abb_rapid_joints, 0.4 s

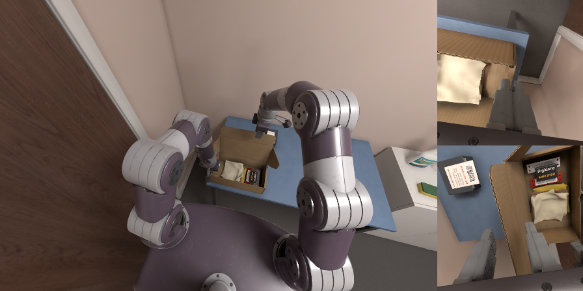R joints -18 35 11 86 -5 37 -66, 538 -48 1164, 19 1 -98, -98 4 -19, 40. L joints -6 27 70 73 81 -1 -76, 403 156 931, 17 0 -99, 1 100 0, 5. Torso joints 903. Base. Camera 13 18 1768, 55 14 -82, 24 -97 0
T_ROB_R: MoveAbsJ [-17.8,35.4,10.9,85.9,-5.0,37.2,-66.3], vmax, fine, tool0;
T_ROB_R: g_MoveTo 39.9;
T_ROB_L: MoveAbsJ [-6.3,27.4,69.7,73.4,81.3,-1.1,-75.5], vmax, fine, tool0;
T_ROB_L: g_MoveTo 4.5;
Set_torso [903.1];
Set_base [0.0,0.0,0.0];

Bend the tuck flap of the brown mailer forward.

T_ROB_R: MoveAbsJ [-18.5,36.3,10.8,84.9,-6.4,37.5,-66.6], vmax, fine, tool0;
T_ROB_L: MoveAbsJ [-6.3,26.5,73.1,70.4,81.1,-1.2,-75.2], vmax, fine, tool0;
T_ROB_L: g_MoveTo 1.5;
Set_base [0.1,0.0,0.0];
